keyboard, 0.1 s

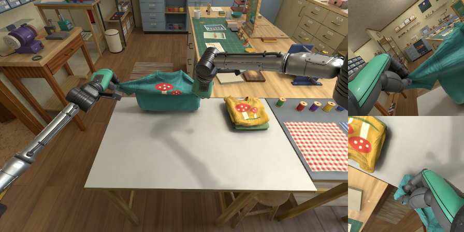R 136 410 568, 15 42 89, -7 91 -42, 0, tips 15 40 125, 21 53 126, 4 49 127, -13 47 122, -28 48 109. L -243 405 567, 10 78 61, -2 62 -78, 0, tips 16 -40 124, 22 -52 126, 4 -46 124, -13 -47 122, -28 -49 109. Base. Head 0 46. Camera 1453, 0 73 69, 100 0 0

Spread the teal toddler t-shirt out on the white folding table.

R> f5 s7 L> f5 s7
